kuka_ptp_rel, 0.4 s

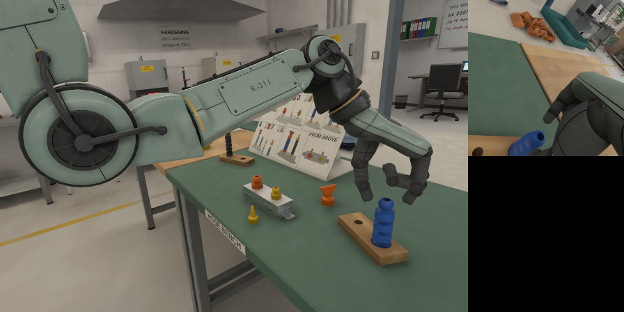R joints 12 4 100 -28 -78 48, 556 -186 965, 1 -2 -100, 50 -87 3, 27, tips 19 24 149, 20 88 150, 8 52 89, -13 49 80. Torso joints 833. Camera 92 -330 1200, 60 73 -33, 75 -65 -8

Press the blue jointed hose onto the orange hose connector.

PTP_REL {A1 0.06, A2 -0.26, A3 -2.64, A4 -0.31, A5 2.57, A6 1.38}
GRIP(27.2)
